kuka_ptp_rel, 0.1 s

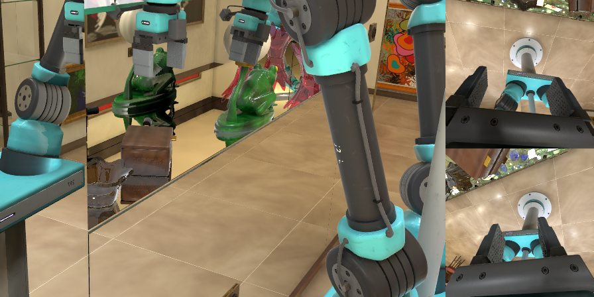R joints -21 10 96 -10 72 29, 523 -201 286, 8 21 -97, -10 -97 -22, 54. L joints -27 10 93 -18 87 30, 491 200 333, 0 0 -100, 0 -100 0, 94. Camera -197 1155 589, 46 -82 -34, -86 -51 6

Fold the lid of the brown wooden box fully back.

R: PTP_REL {A1 1.06, A2 -0.14, A3 1.95, A4 3.19, A5 -4.46, A6 -0.96}
R: GRIP(42.5)
